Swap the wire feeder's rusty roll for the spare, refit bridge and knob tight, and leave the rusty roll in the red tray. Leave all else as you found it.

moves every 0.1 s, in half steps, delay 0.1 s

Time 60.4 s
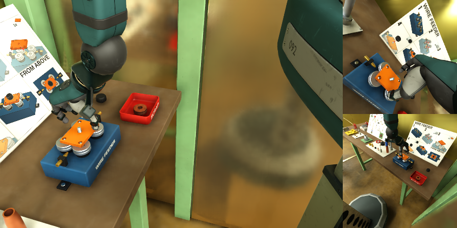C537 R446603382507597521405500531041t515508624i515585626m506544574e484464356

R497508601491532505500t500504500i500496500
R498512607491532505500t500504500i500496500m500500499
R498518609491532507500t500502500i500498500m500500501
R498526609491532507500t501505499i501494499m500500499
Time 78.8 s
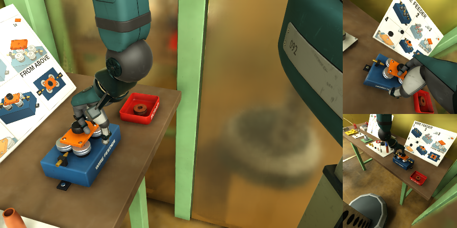C537 R456604372500600500419500558028t515514625i516571625m507544574e485464356

R475502493500494498500i500510501
R476502501i500511501
R477502507500498500500i499512501
R479502512i498513501
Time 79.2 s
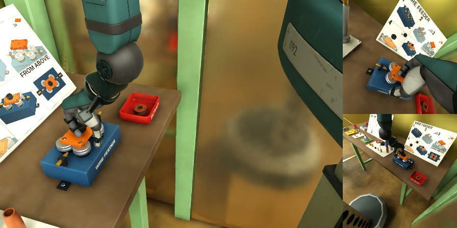C537 R452604370500600500417500555028t515514625i517572625m507544574e483464354

R482500518500502500500i498512500
R490500519i498507500
R496498521500504500500i498504499
R502500522500504500500i499499500
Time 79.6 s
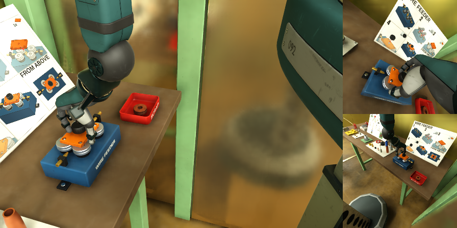C537 R449605373500600500417500555035t515514625i516585626m507544574e483464354

R504500520500504500500i500494500
R503500512i500493500
Ri500493500
Ri500494500
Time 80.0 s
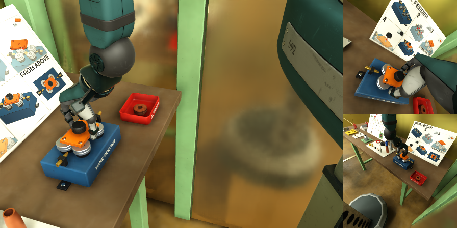C537 R449605376500600500418500558034t515514625i515583625m507544574e484465356

Ri500493500
R504500500
R511500505500502500500i501493500
R517500508500504500500i501493499
R521500506500504500500i501492499
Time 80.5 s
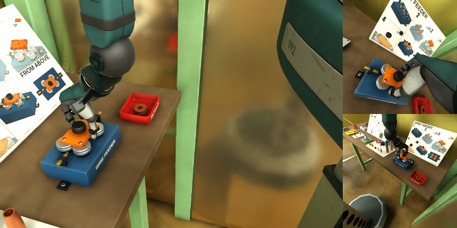C537 R450605377500600500419500558033t515514625i515582626m507544574e485465357

R522502502500504500500
R524500497i500491499
R523500491500502500500
R521500486i501490500
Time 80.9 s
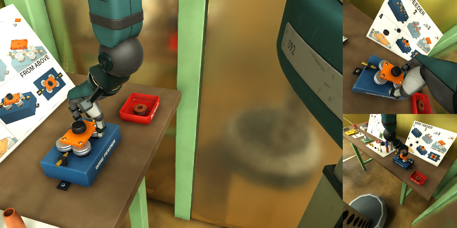C537 R453605378500600500420500560033t515514625i515582625m507544574e486464358

R518500482
R511500477500498498500i502491500
R505502473500496498500i503492500
R497500476500494500500i501500500
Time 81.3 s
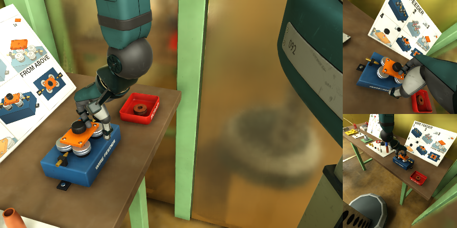C537 R457605376500600500420500561029t515514625i515574625m507544574e486464358

R494502479500494500500i501503500
R491502475500494500500i501506501
R491504469500492498500i501507501
R481502474500492498500i500507501
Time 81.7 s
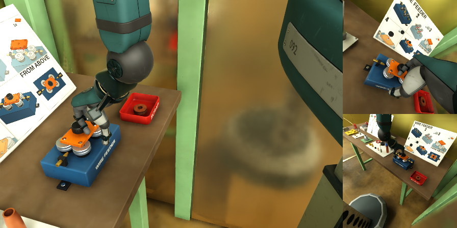C537 R456605370499600500418499557029t515514625i516575625m507544574e484464355

R470500485500492500500
R462498502i499502500
R458500517
R463500526
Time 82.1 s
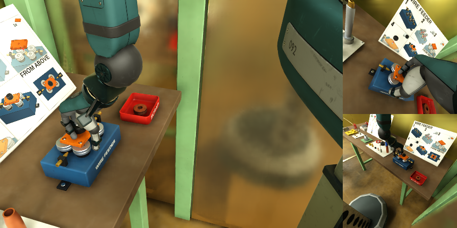C537 R451605368500600500415500553032t515514625i516579626m507544574e482464353

R472500535500504500500
R489498544500508500500
R501498544500510500500
R503500530
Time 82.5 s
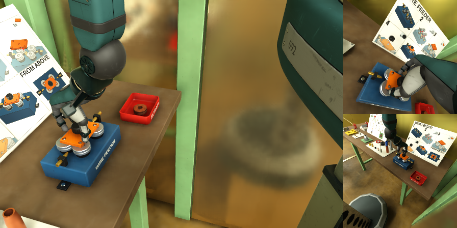C537 R445605375500600500417500556032t515514625i515580626m507544574e483465355

hold
hold
hold
R502500502504494498500t500503499i500497499
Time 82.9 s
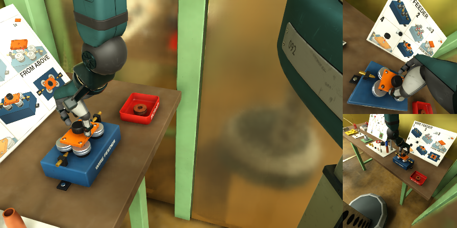C537 R445605379500600500418500558032t515514625i515580626m507544574e484466356

R500500500510486497500t501512498i501489498m500500498
R500498498514480496500t500504499i500496499m499500500
R500500496517474494500t501513498i501488498m500500498
R500500496519472492500t500502500i500498500m500500501
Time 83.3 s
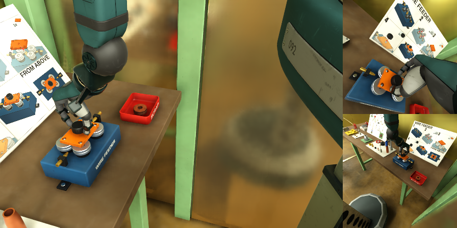C537 R446605379502600506414498550021t516522623i516572624m506544573e484466356

R500500496519472492500t500511498i501489498m500500498
R498500496521472494500t499494501i499506501m500500502
R500502496521472494500t499493501
R500502496521472494500t498492502i499509502m500500502
